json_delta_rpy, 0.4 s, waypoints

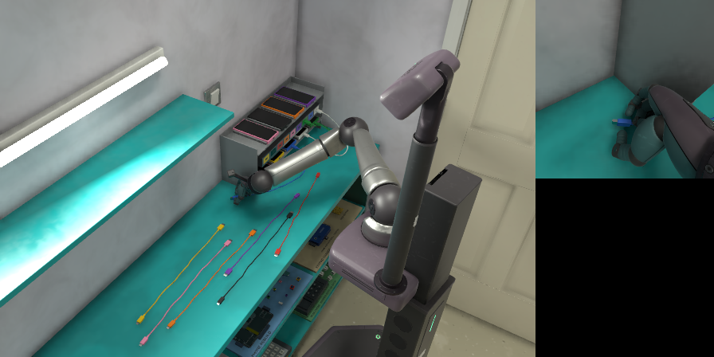R 660 42 813, 32 29 -90, 66 -75 -1, 14, tips 17 26 106, 18 67 108, 6 43 74, -10 40 66, -21 39 59. Base. Camera -439 1069 2165, 52 -57 -64, -73 -68 1

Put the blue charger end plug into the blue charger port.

{"arm": {"position": {"x": -11.7, "y": 13.1, "z": -1.2}, "thumb": {"thumb_x": 0.0, "thumb_y": 1.0, "thumb_z": 0.0}, "index": {"index_x": 0.0, "index_y": -1.0, "index_z": 0.0}, "middle": {"middle_x": 0.2, "middle_y": 0.5, "middle_z": 0.3}, "ring": {"ring_x": 0.0, "ring_y": 0.0, "ring_z": 0.1}, "little": {"little_x": 0.2, "little_y": 0.0, "little_z": -0.5}}}
